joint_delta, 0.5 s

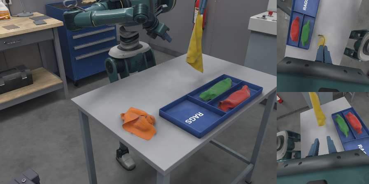R joints 94 67 -86 105 -47 67 -53, 438 -181 301, 1 75 -66, 100 -6 -5, 26. L joints 127 34 -105 96 -51 78 -29, 440 72 384, 4 -31 -95, -100 -3 -3, 2. Torso joints 465. Base. Camera 1201 -1049 665, -65 58 -49, 67 74 -2

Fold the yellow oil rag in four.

R411552485488609451300498 L530416476430481625481498 T501 B500500500
